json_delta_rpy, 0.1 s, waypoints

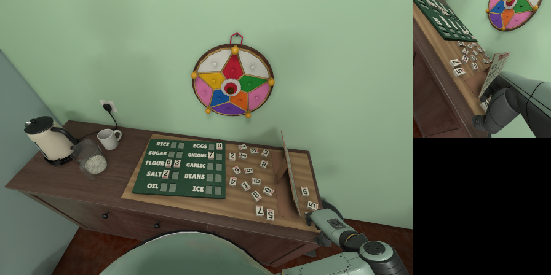R 178 -458 85, 0 -12 -99, 99 -11 2, 22, tips 20 28 149, 20 85 150, 8 52 89, -13 48 80. Base. Head -16 49. Camera 104 -23 832, 63 -19 -75, -28 -96 0

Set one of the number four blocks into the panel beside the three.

{"arm": {"position": {"x": 44.3, "y": -48.3, "z": -10.0}, "rotation": {"roll": 5.5, "pitch": 0.0, "yaw": -11.1}, "grip": 0.20, "thumb": {"thumb_x": -0.1, "thumb_y": 0.0, "thumb_z": 0.1}, "index": {"index_x": 0.0, "index_y": -0.8, "index_z": 0.4}, "middle": {"middle_x": -0.1, "middle_y": 0.1, "middle_z": 0.2}, "ring": {"ring_x": 0.0, "ring_y": 0.0, "ring_z": 0.1}}, "head": {"pan": 0.7, "tilt": 0.0}}
